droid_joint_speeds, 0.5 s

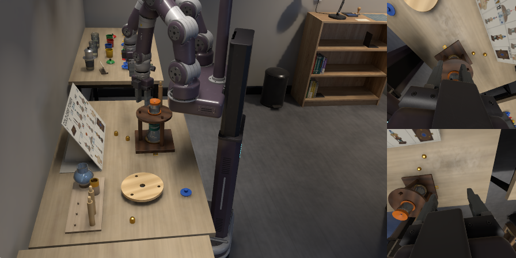R joints 5 24 26 100 0 31 -29, 434 -224 312, -1 0 -100, 42 -91 0, 74. L joints -27 6 34 128 2 12 91, 271 80 308, 0 -1 -100, 91 -42 0, 42. Torso joints 807. Base. Camera -211 1540 1103, 14 -84 -52, -98 -20 6

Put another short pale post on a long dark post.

[0.00, 0.00, 0.00, 0.00, 0.00, 0.00, 0.00, 0.22, 1.09, 0.25, 0.05, -0.02, 0.04, -0.27, -1.13, 0.56, 0.000, 0.000, 0.000, 0.000]
